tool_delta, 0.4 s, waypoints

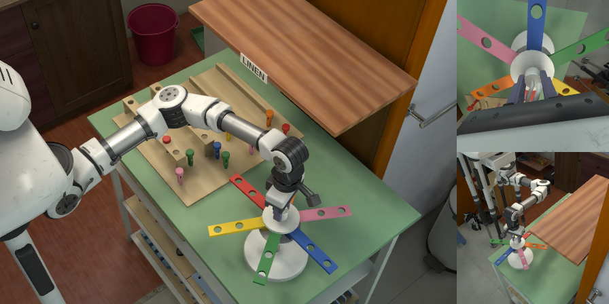R 143 1200 794, 0 100 0, -54 0 -84, 30. Camera 1411, 1 77 63, 100 -1 0

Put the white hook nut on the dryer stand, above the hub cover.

R500500501500500499513
